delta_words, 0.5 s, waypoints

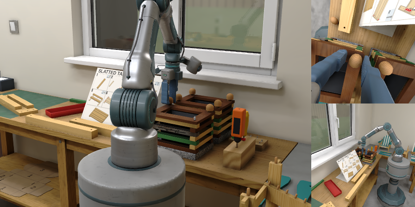R 74 462 1738, -1 100 0, 56 0 83, 43. Base. Camera 647, 0 27 96, 100 0 0

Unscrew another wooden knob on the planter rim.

R right 4 up 1 near 14 cw 48 close 24
